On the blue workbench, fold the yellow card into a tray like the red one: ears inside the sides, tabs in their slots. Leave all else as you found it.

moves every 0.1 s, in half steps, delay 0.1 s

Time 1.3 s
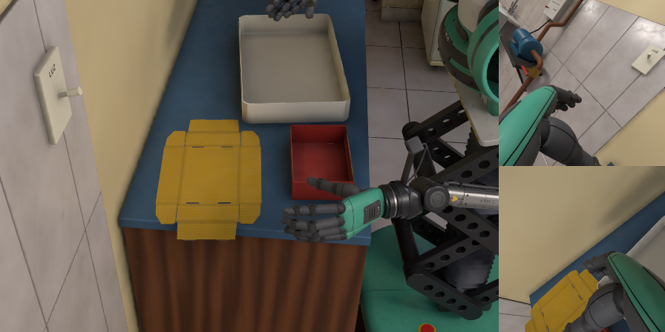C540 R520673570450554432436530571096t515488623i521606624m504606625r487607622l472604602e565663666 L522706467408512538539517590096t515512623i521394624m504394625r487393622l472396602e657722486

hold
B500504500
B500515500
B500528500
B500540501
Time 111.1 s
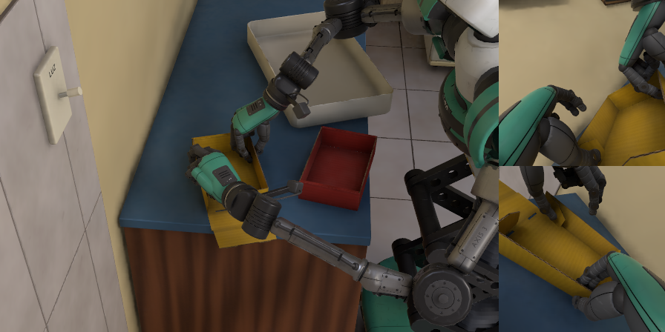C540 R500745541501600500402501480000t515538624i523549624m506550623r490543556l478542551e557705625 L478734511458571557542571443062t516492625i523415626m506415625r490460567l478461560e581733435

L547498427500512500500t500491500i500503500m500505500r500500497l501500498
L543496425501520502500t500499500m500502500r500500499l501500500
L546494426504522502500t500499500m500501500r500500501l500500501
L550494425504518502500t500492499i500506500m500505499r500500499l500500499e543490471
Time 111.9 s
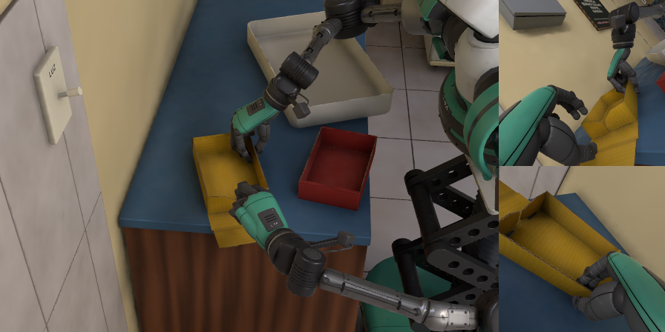C540 R500745541501600500402501480000t515538624i523549624m506550623r490543556l478542551e556705625 L502732482465568564532573440044t515482624i523424626m506423625r490460566l479461560e604730420

L556490433t500497500i500503500m500504500r499500500l500500499
L535494457502504499500t500495500i500504500r500500499
Lt499503501i500501500m500500501r500500501l500500501
Lm500500501
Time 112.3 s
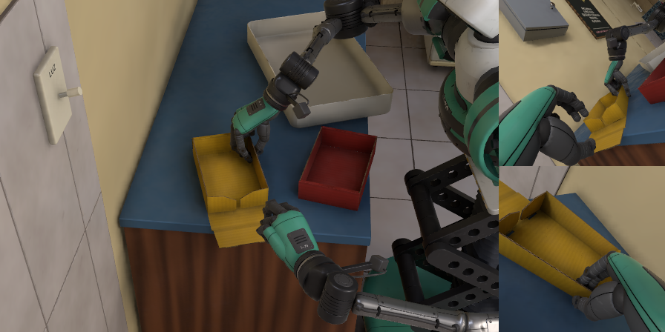C540 R500745541501600500402501480000t515538624i523549624m506550624r490543556l478542551e556705625 L513729470466567566530574440034t515477624i523428625m506427625r490460565l479461559e615728418

Lt500503500i500499500
R502522503499500496500 L497500500501500502500m500501500
R502508506491500495500 L495496504509502505500
R502494509482500494500 L492490506518506506500
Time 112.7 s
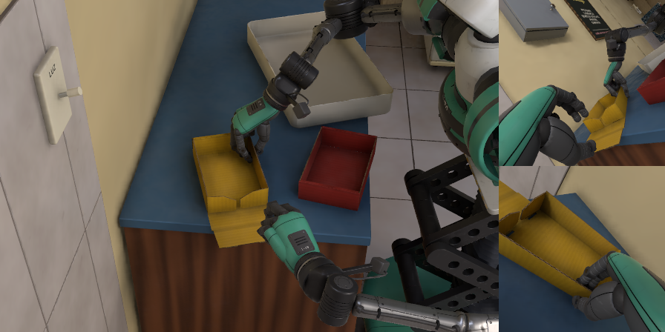C540 R500745541501600500402501480000t515538624i523549624m506550624r490543556l478542551e557705625 L513729470467567567529574440036t515479624i523428625m506427626r490460566l478461559e615728418

R499490511475500491500 L492486509522508508500e483520521
R497486510471500492500 L495484509520508509500e483518521
R499488511467500493500 L499490506512506506500
R499490511467500493500 L498498501504502502500
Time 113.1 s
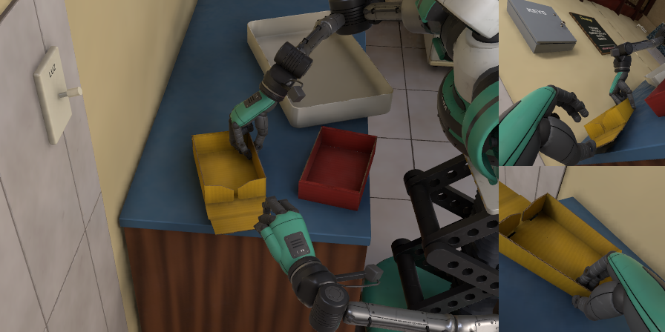C540 R500743542506598484402503480000t515539624i523551624m506551624r490543556l478542551e561705631 L512726471467555577522584450036t515479624i523428625m506428626r490460566l478461560e612732422

R497490512467500493500 L500500500
R497490510468500492500 L499502506
R498494507481500495500 L493510536
R500498503493500498500 L484518566
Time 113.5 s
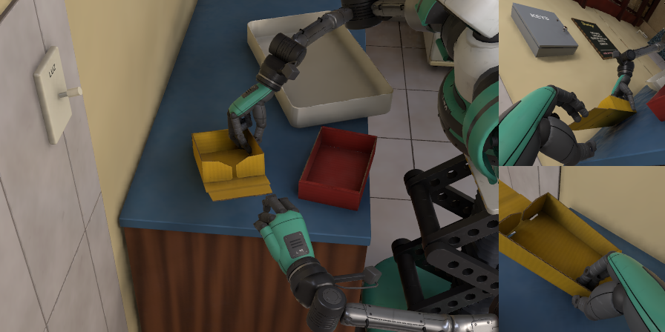C540 R500740543511591461402503479000t515539624i523551624m506551624r490543556l478542551e568705637 L512726472467553578521585451036t515479624i523428625m506428626r490460566l478461560e611733423

Rt502520492i498491496e500494503 L483522569
R502502499503500500500 L489520554
R502506493512500503500 L495516527
R504512489522500505500 L499510506
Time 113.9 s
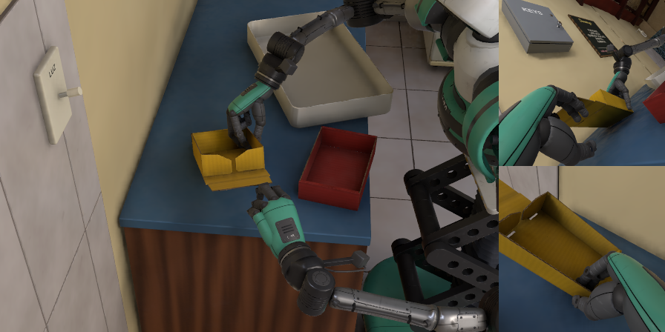C540 R500740544512590459402504479000t515539624i523551624m506551624r490543556l478542551e569704638 L509730485467553578521585451036t515479624i523428625m506428626r490460566l478461560e608737427

R503516490528500506500 L500510497
R503518490525500506500 L500510497
R502520493524500504500 L500510503
R502522493524500504500 L499508508
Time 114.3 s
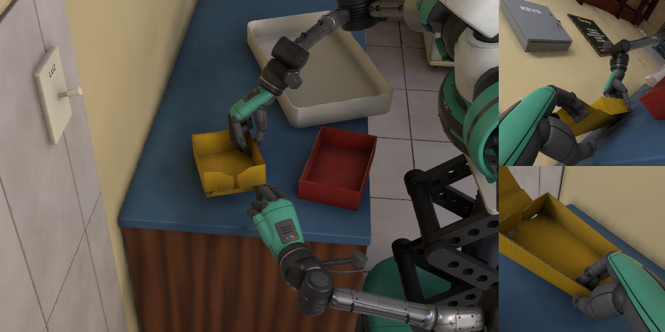C540 R500742542508596474402503480000t515539624i523551624m506551624r490543556l478542551e564705633 L508732485467553578521585451036t515479624i523428625m506428625r490460566l478461560e608737428

R501522494524500504500 L496506514496500498500m500499500
R502524496524500504500 L495506519492500496500e493490488
R502524496521502504500 L492504529489500496500m501498500
R503524498520502502500 L491502537488500494500m500499500
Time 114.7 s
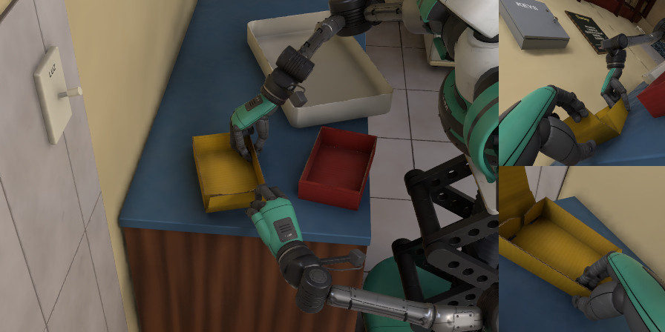C540 R500745541504600491402502480000t515539624i523550624m506550623r489543556l478542551e559705628 L508733488467555577522583449036t515479624i523428625m506428625r490460566l478461560e607737428

R502524499513500500500 L490496536485504494500
Rt503521491i498493497 L488490530482510494500
R501524502503500498500 L487486526482512494500
L489486521485512494500m500501500
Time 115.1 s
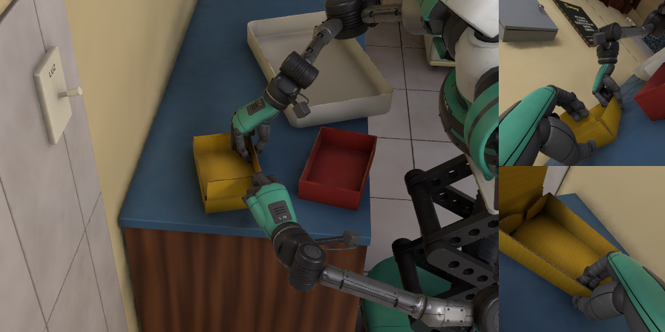C540 R500745541501600500402501480000t514538624i523550624m506550624r489543556l478542551e557705625 L507733495472565571523576440036t515479624i523428625m506427625r490460566l478461560e602734425

L493490513489506496500i501499500
L497496505496502498500
hold
hold
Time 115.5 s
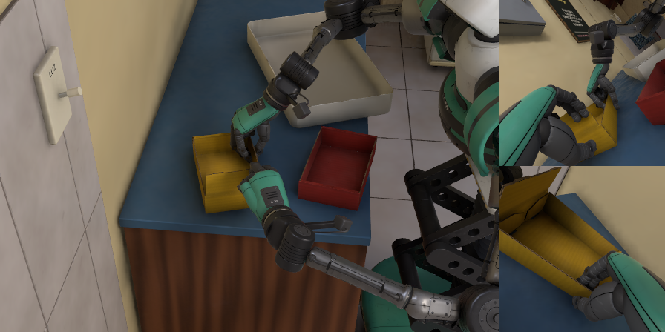C540 R500745541500600500402500480000t514538624i523550624m506550623r489543556l478542551e557705625 L506731497478571567522571433036t515479624i524428625m506428625r490460566l478461560e596730423

L487496513492512499500
L477490526483522495500i500499501
L473494534477518493500i500498501
L476506537472510494500t500501500i500496501m500498500
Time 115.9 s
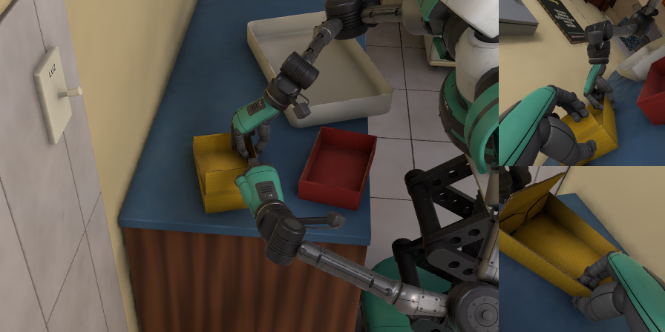C540 R500745541500600500402500481000t514538624i523550624m506550623r489543556l478542551e557705625 L504730500484575565517567428036t515479624i524429625m506428625r490460566l478461560e589729425

L478518533471504495500
L480526526472500497500m500499500
L485528517472498500500i499498500
L490522510469498506500t500498500i499502499m500502500
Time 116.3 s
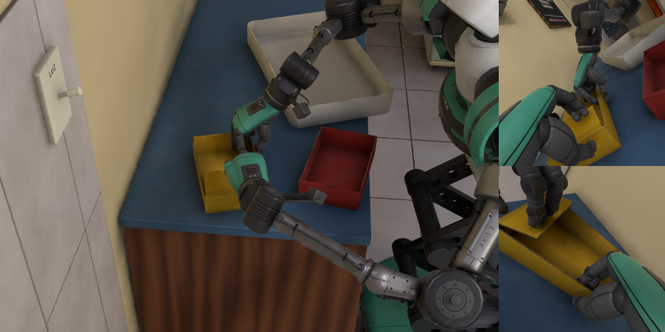C540 R500745541500600500402500480000t514538624i523550624m506550623r489543556l478542551e557705625 L500734505490587549516550415039t515480624i524426626m506427625r490460566l478461560e578724427

L493516508466498509500t500495500i500505499
L495512507466498509500t500493499i500506499m500503499r500500498l501500498
L498510504465496507500t500494499i500505499
L498510504465496507500t500494499i500504500m500502500r500500498l500499498
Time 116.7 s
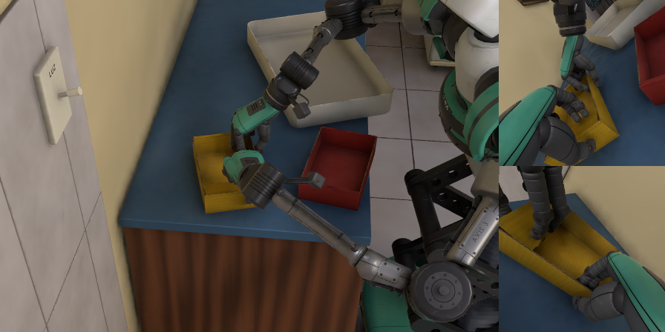C540 R500745541500600500402500480000t514538624i523550624m506550623r489543556l478542551e557705625 L499737506485595527516530406033t515477624i524429625m506429625r490460566l479461559e574720427

L499510506465496504500i500504500r500499498
L501514507466494502500m500502500e472478510
L499518508466494502500t500496499i499504499m500502499
L499518508467494503500t501495499m500503499
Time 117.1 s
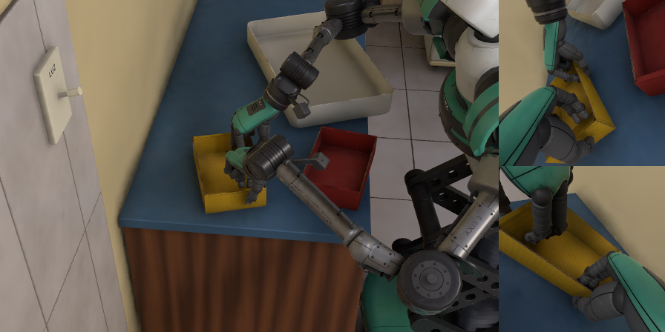C540 R500745541500600500402500481000t514538624i523550624m506550623r489543556l478542551e557705625 L499739506481598502519505402027t515473624i524433625m506431625r490459563l478460557e569716428

L498512501t501493499l501500499
L499506496500500500500t501492499i500502500m500502500r500500499
L499504493508502501500t501491498i500502500m500502500
L499502496511504501500t501491498i500504500m500503500r500500499l500500499
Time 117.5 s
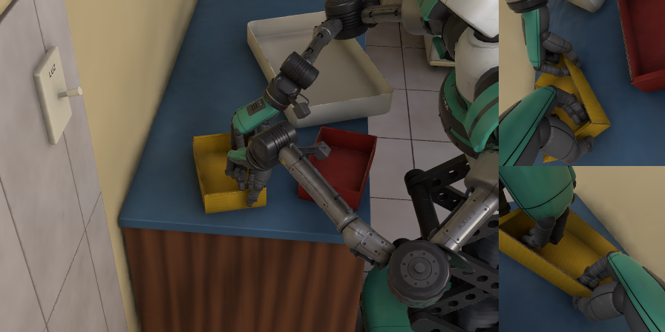C540 R500745541500600500402500480000t514538624i523550624m506550623r489543556l478542551e557705625 L499741506479597488522492403022t515471623i523435624m506434624r490459562l479460556e566714430

L499500496511504501500t501491498i500506499m500504499
L498500494511502501500t502491498i500507498m500504499r500500499
L498500494511502501500t502489497i499508498m500504499l500500499
L498500494511502501500t502489497m500504499r500499499
